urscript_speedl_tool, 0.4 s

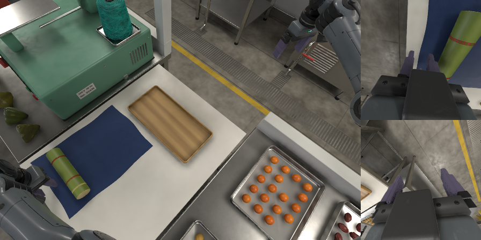R 441 522 568, 0 100 0, 93 0 36, 94. L -418 680 74, 1 100 0, 70 0 71, 34. Base. Camera 714, 4 90 44, 100 -4 0

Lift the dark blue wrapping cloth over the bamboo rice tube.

speedl(in_tool([0.000, 0.000, 0.000, 0.00, 0.00, 0.00]), a=5) # right
rq_move(0) # right
speedl(in_tool([-0.003, -0.001, 0.056, 0.00, 0.00, 0.00]), a=5) # left
rq_move(164) # left
set_base([0.000, 0.000, 0.000])
